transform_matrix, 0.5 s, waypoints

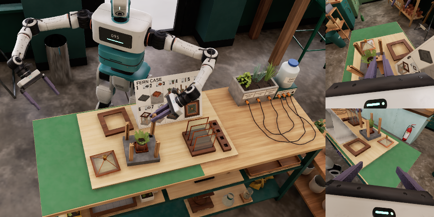R 564 -223 200, 20 76 -62, 97 -26 0, 128. L 477 358 219, 40 -66 -63, -86 -52 0, 19. Base. Camera 1596 608 1600, -65 -12 -75, -30 95 11
right matrix: 0.162 0.966 0.200 0.564 0.599 -0.257 0.759 -0.223 0.785 -0.003 -0.620 0.200; gripper: 0.128
left matrix: 0.328 -0.855 0.401 0.477 -0.541 -0.518 -0.663 0.358 0.775 0.001 -0.632 0.219; gripper: 0.019
base: 0.000 0.000 0.000

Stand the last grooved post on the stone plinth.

right matrix: 0.162 0.966 0.200 0.564 0.599 -0.258 0.759 -0.223 0.785 -0.003 -0.620 0.200
left matrix: 0.325 -0.860 0.394 0.474 -0.540 -0.511 -0.669 0.351 0.776 0.004 -0.630 0.194; gripper: 0.000
